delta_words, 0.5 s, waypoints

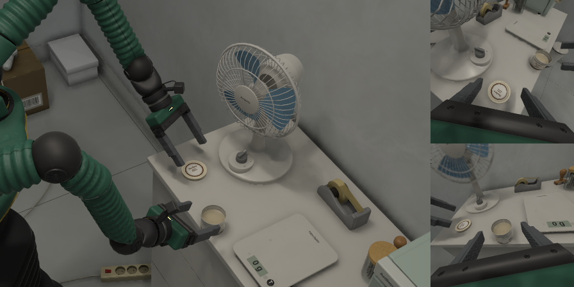R 62 1369 1092, 63 47 62, 70 0 -71, 88. L 32 1377 1325, 55 75 -36, -55 0 -84, 92. Camera 2271, 5 71 70, 100 -7 0

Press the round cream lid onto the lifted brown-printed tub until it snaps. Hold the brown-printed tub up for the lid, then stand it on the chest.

R right 27 down 64 away 34 L right 15 down 55 near 8 tipaway 0
